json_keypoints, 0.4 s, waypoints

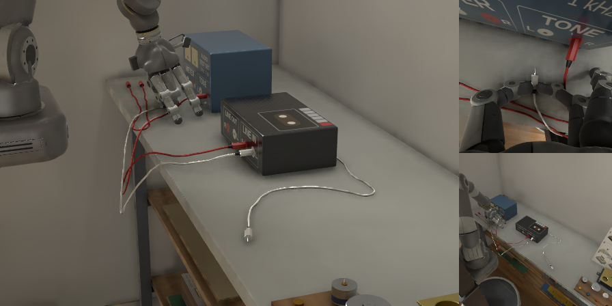R 475 341 10, 24 2 -97, 14 -99 1, 5, tips 0 -17 158, 30 108 169, 0 12 160, -30 118 162. Base. Camera -21 -1443 571, 32 88 -35, 94 -35 -1
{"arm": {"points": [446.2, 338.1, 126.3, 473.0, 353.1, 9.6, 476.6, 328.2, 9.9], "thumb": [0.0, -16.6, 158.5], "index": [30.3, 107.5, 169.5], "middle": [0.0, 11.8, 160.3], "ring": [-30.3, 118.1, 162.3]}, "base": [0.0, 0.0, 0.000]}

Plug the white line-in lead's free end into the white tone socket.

{"arm": {"points": [446.5, 336.1, 155.1, 474.0, 349.1, 38.6, 476.6, 329.3, 38.7], "thumb": [0.0, -9.2, 153.9], "index": [30.3, 98.1, 174.5], "middle": [0.0, 0.3, 153.8], "ring": [-30.3, 105.8, 170.6]}}
